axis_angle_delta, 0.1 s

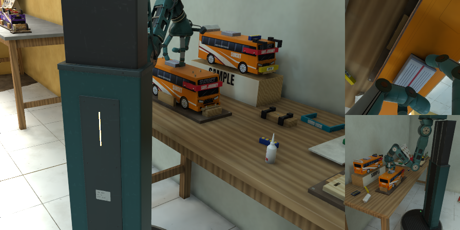R 390 -83 169, -1 0 -100, -79 62 1, 71, tips 0 29 107, 45 26 154, -44 26 154. Base. Camera -1018 -415 481, 91 23 -36, 25 -97 3

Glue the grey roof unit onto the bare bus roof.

position: -0.1 0.0 0.0; rotation: 0.44 0.90 0.00 0.2; gripper: 8.3; thumb: 0.0 0.0 -0.1; index: 0.8 0.5 -0.1; middle: -0.8 0.5 -0.1
base: 0.0 0.0 0.0
